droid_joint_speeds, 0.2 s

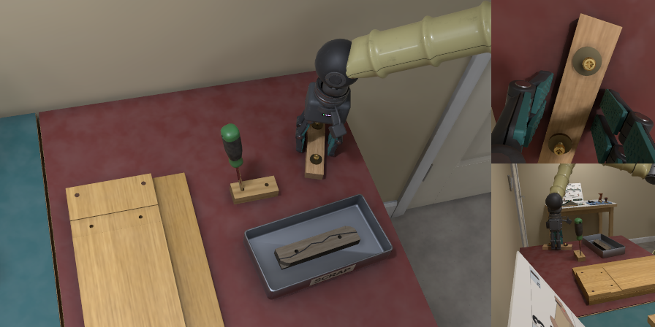R joints 120 47 32 99 -72 -54 -98, 748 -381 27, 1 0 -100, 71 71 1, 54. Torso joints 662. Base. Camera 274 316 1099, 39 -41 -82, -64 -77 8

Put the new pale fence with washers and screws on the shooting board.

[0.00, 0.00, 0.00, 0.01, 0.00, 0.00, 0.00, 0.74, 0.000, 0.000, 0.000, 0.00]
